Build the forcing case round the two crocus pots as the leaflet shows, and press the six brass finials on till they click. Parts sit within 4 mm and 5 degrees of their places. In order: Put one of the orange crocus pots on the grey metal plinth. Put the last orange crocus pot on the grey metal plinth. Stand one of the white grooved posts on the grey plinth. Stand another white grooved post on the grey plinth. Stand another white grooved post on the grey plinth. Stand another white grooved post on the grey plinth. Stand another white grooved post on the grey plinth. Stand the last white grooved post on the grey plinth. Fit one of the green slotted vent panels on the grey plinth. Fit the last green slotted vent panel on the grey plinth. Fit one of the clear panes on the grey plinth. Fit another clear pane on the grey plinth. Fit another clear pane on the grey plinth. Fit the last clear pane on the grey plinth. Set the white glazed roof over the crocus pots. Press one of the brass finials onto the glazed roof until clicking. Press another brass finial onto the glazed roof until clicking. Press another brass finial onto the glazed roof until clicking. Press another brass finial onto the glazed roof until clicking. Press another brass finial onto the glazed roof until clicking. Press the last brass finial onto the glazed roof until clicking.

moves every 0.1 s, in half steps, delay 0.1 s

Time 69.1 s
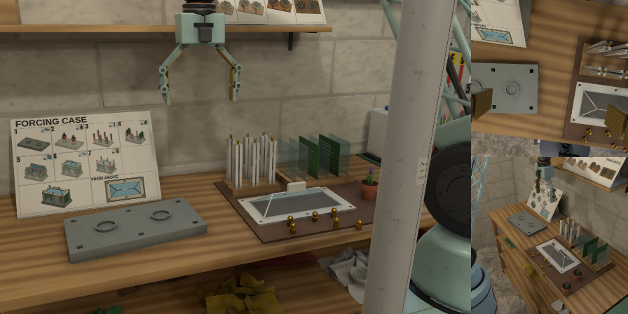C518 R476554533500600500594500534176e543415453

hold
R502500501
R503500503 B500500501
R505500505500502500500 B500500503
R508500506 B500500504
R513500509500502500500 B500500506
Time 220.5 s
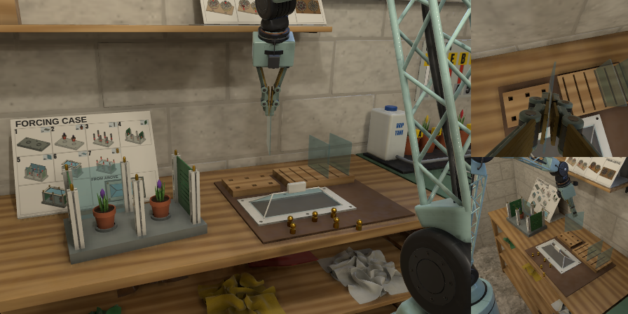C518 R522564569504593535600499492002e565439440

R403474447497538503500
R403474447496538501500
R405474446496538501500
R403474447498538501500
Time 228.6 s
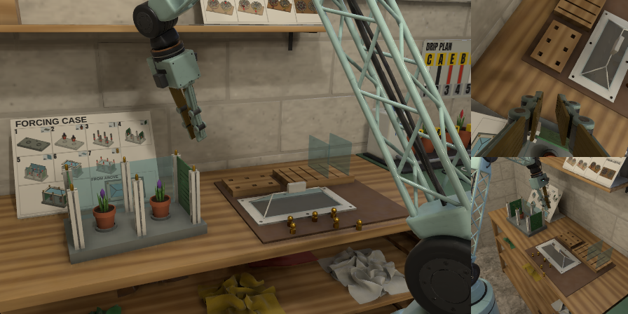C518 R477576540524594525572500430024e534449444

R606500549502462499500
R605500547501464498500
R606500549501464498500
R606500551500462500500
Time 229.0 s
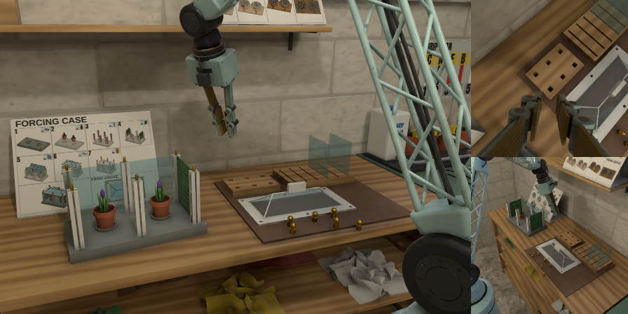C518 R499576550516594530588500452024e549443442

R606500549500462500500
R606500551502464499500
R604500549502464499500
R606498549501464498500
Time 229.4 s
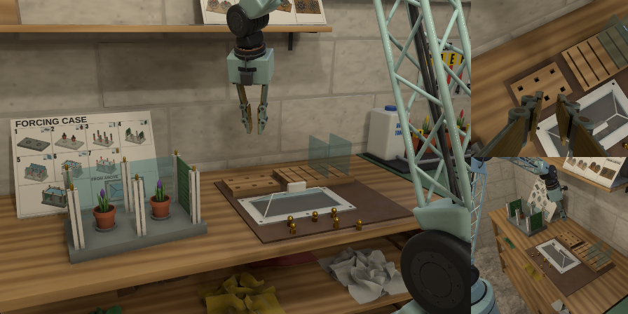C518 R521576561507594533597501478024e563440441

R605500547501464498500
R601500548502466499500
R601502546502466499500
R599502544501468498500
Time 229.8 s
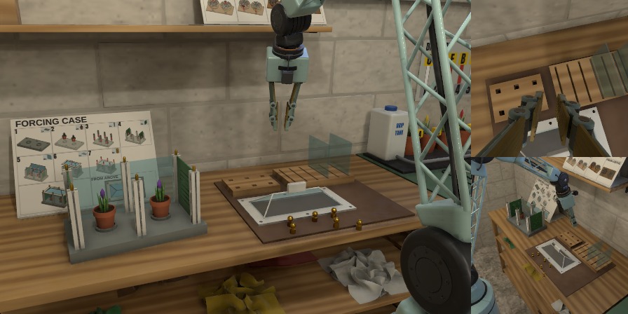C518 R542576570497594533600501504024e574439443

R599504546503468497500
R602508550503468497500
R604514551501472498500
R601520552501478498500
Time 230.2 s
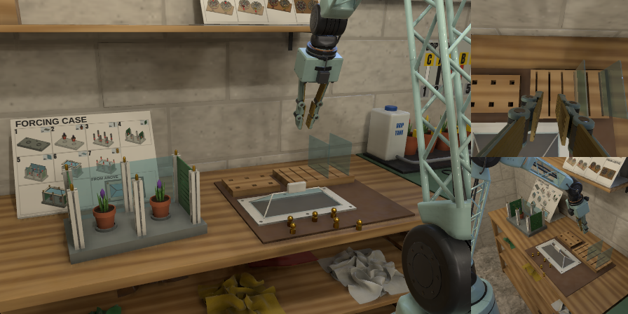C518 R563578580490594532596501527024e583441450

R586534550501486498500
R566544545501492498500
R537546532501496498500
R514538521
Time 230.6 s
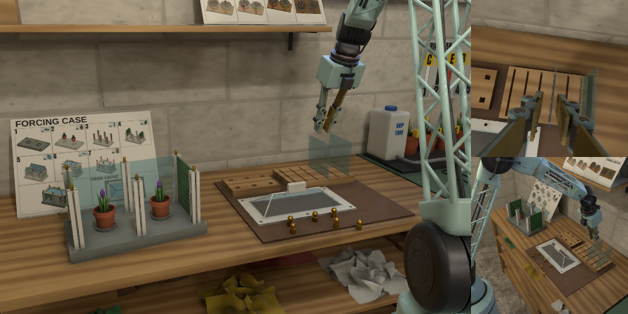C518 R578586589487594531594502535024e590446462

R500522508
hold
R498500499
hold
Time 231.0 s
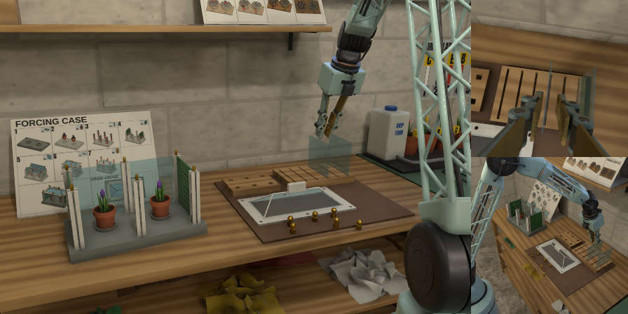C518 R578589590488594532594501534024e590447463

hold
hold
R499510504502500499500
R498522509
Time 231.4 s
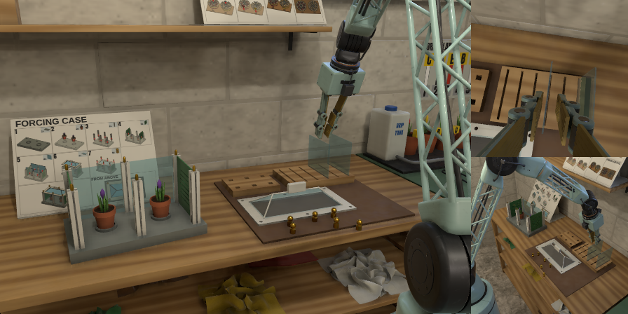C518 R577589591488594532594500534024e589447464

R495540514
R492548519
R494546516
R496530509
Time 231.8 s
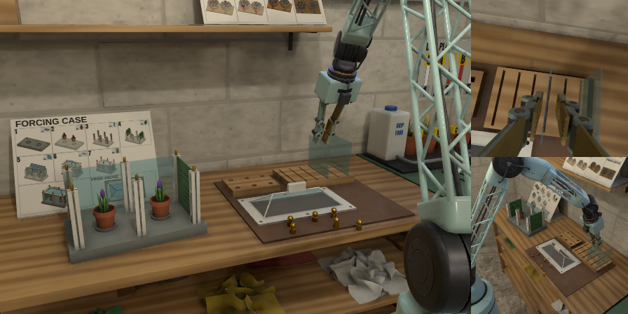C518 R576598594488594532594500534024e589451470

R499512504
hold
R500500500
R499500498500500500476
hold
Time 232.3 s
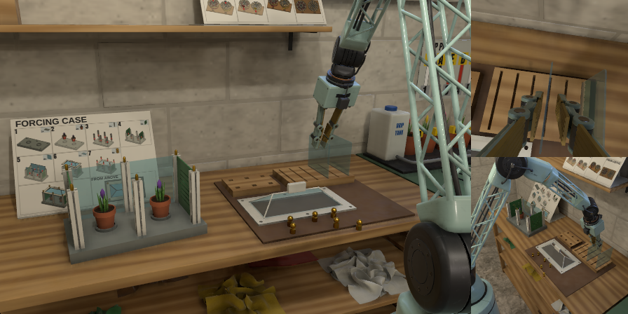C518 R576600595488594532594500534024e588451472

hold
hold
hold
hold
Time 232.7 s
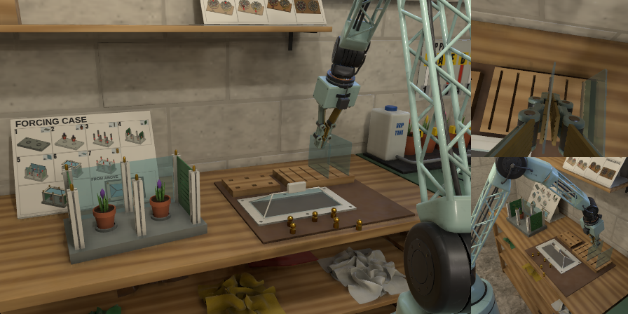C518 R576600594488594532594500534002e588451471

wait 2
R500488500
R500470500
R499444498
R493428496
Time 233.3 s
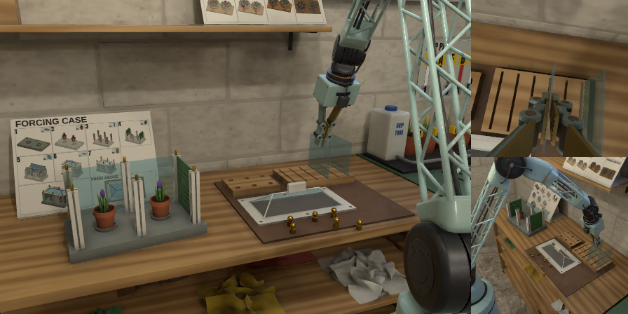C518 R576596594488594532594500534002e588449468

R476422481500502500500
R458424468500506500500
R438432452500510500500
R427442443499512498500
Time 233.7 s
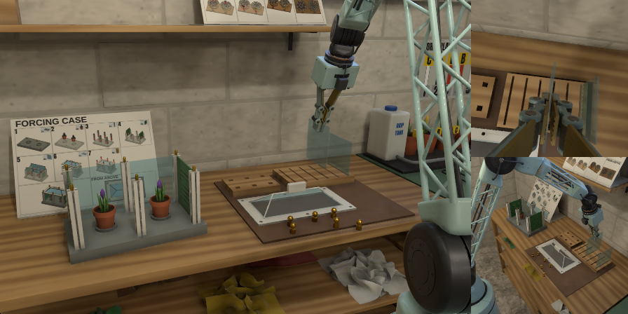C518 R570580590489594534595500531002e585443456

R419454436498516501500
R417460435498518501500
R414468434496522501500
R412472432497524503500
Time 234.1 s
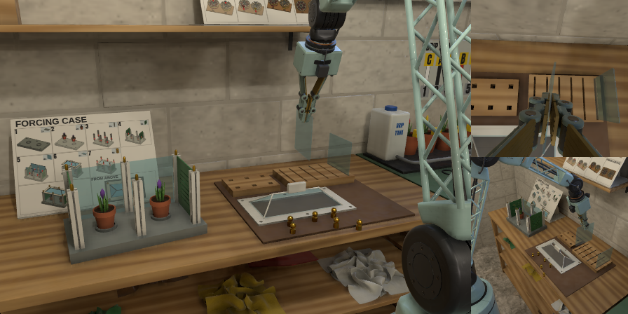C518 R553571577494593535598499519002e578438442

R414474434497526503500
R414476432497526503500
R412478432496528501500
R411480430496528501500
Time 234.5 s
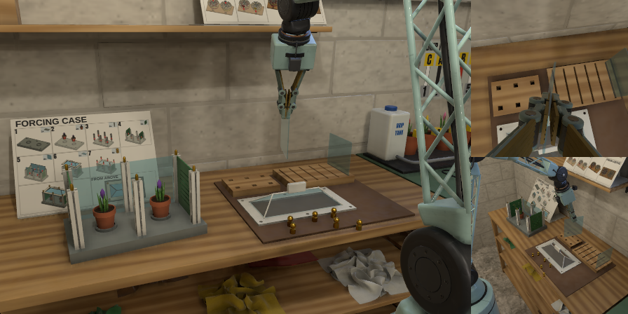C518 R536565563501593536600499499002e573435432

R412480432498528501500
R414480432497526503500
R412480432497526503500
R412482432497526503500
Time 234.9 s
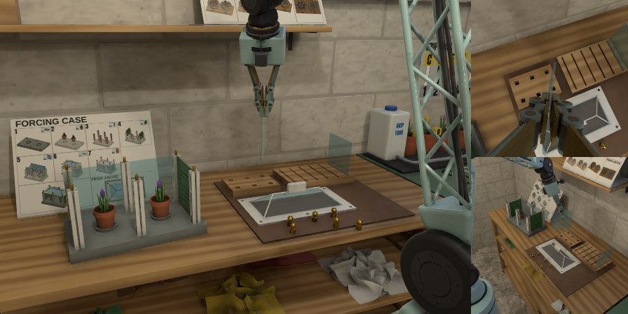C518 R517561548508593535598499479002e566434426

R411480430496528501500
R411482430496528501500
R411482430497528503500
R413482430497528503500
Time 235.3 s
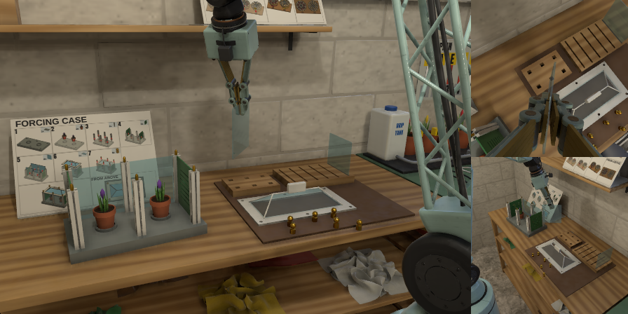C518 R499556534515593533592499460002e559435423

R411482430496528501500
R410484433496526501500
R412486432496528501500
R413482430496528501500
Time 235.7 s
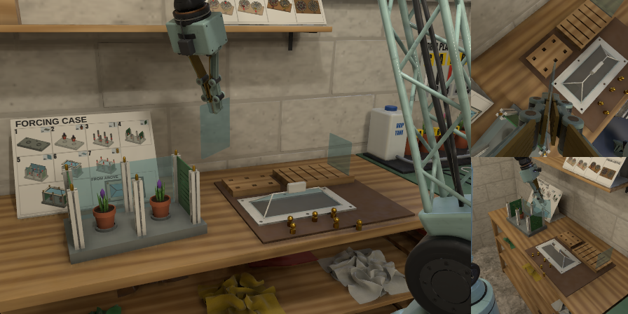C518 R481552520521593530582500442002e549437422

R409484431496528501500
R411484430496528501500
R409486431496528501500
R412486432496528501500
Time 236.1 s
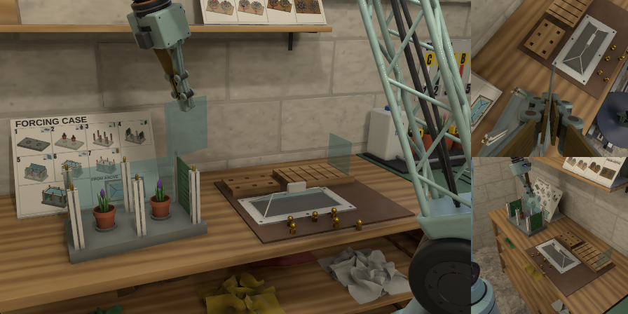C518 R463548505526593525568500427002e536441422

R410488433496526501500
R409490431498526501500
R409492431498522501500
R409496431498518501500
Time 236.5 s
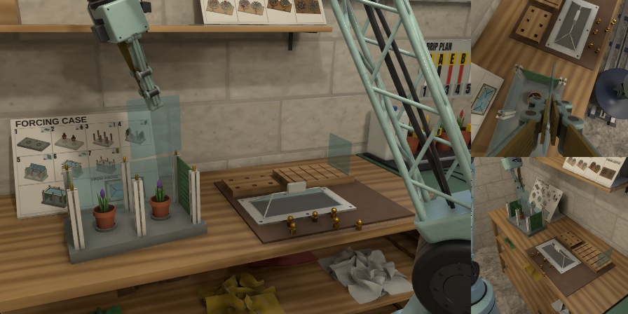C518 R445545491530593520553501415002e522447422

R411504430496514501500
R414514434496510501500
R430528448496506501500
R451536463499504502500
